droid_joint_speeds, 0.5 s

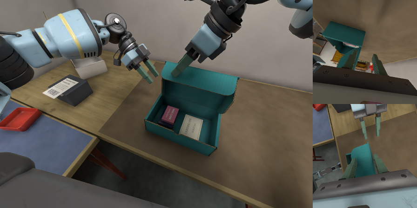R joints 146 24 -92 93 -64 66 -8, 526 18 219, 11 49 -86, 97 -23 0, 49. L joints 131 35 -97 71 -40 75 -70, 593 116 124, -19 -68 -71, 98 -21 -6, 45. Torso joints 317. Base. Head 13 48. Camera 218 17 396, 65 15 -75, 22 -98 0

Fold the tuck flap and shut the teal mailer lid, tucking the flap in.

[0.02, -0.01, -0.03, 0.12, -0.03, 0.00, 0.11, 0.55, -0.19, -0.25, -0.03, -0.19, -0.04, -0.08, 0.02, 1.00, 0.000, 0.000, 0.000, 0.000, 0.00, 0.00]
